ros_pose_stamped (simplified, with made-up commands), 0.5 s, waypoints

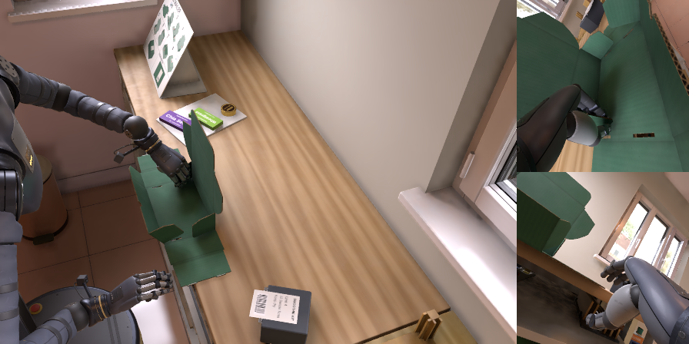R 349 -248 812, 87 2 -49, 49 -4 87, 70, tips 15 4 125, 21 89 126, 4 89 125, -13 89 121, -27 89 109. L 492 93 838, 33 0 -94, -39 91 -13, 0, tips 13 -37 124, 20 -50 125, 4 -51 124, -13 -51 122, -27 -52 110. Base. Camera 281 -1020 1945, 29 67 -69, 93 -37 4
right_pose: {position: {x: 0.3487, y: -0.2484, z: 0.8121}, orientation: {x: 0.618, y: 0.603, z: 0.371, w: 0.343}}
right_gripper: {position: 0.0697}
right_thumb: {thumb_x: 0.0150, thumb_y: 0.0045, thumb_z: 0.1246}
right_index: {index_x: 0.0207, index_y: 0.0892, index_z: 0.1256}
right_middle: {middle_x: 0.0039, middle_y: 0.0891, middle_z: 0.1250}
right_ring: {ring_x: -0.0127, ring_y: 0.0893, ring_z: 0.1213}
right_little: {little_x: -0.0272, little_y: 0.0894, little_z: 0.1087}
left_pose: {position: {x: 0.4920, y: 0.0932, z: 0.8382}, orientation: {x: -0.211, y: 0.963, z: -0.034, w: 0.164}}
left_gripper: {position: 0.0000}
left_thumb: {thumb_x: 0.0132, thumb_y: -0.0372, thumb_z: 0.1235}
left_index: {index_x: 0.0196, index_y: -0.0496, index_z: 0.1250}
left_middle: {middle_x: 0.0039, middle_y: -0.0508, middle_z: 0.1244}
left_ring: {ring_x: -0.0130, ring_y: -0.0513, ring_z: 0.1218}
left_little: {little_x: -0.0271, little_y: -0.0521, little_z: 0.1102}
base: {forward: 0.0000, left: 0.0000, turn_left: 0.000}

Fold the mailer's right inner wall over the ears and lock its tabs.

right_pose: {position: {x: 0.3914, y: -0.2492, z: 0.7571}, orientation: {x: 0.551, y: 0.553, z: 0.445, w: 0.439}}
right_gripper: {position: 0.0692}
right_thumb: {thumb_x: 0.0151, thumb_y: 0.0055, thumb_z: 0.1244}
right_index: {index_x: 0.0208, index_y: 0.0884, index_z: 0.1251}
right_middle: {middle_x: 0.0040, middle_y: 0.0884, middle_z: 0.1251}
right_ring: {ring_x: -0.0126, ring_y: 0.0888, ring_z: 0.1213}
left_pose: {position: {x: 0.4935, y: 0.0969, z: 0.8202}, orientation: {x: -0.214, y: 0.964, z: -0.033, w: 0.152}}
left_thumb: {thumb_x: 0.0174, thumb_y: -0.0560, thumb_z: 0.1161}
left_index: {index_x: 0.0195, index_y: -0.0404, index_z: 0.1209}
left_middle: {middle_x: 0.0043, middle_y: -0.0474, middle_z: 0.1225}
left_ring: {ring_x: -0.0124, ring_y: -0.0483, ring_z: 0.1206}
left_little: {little_x: -0.0281, little_y: -0.0475, little_z: 0.1083}
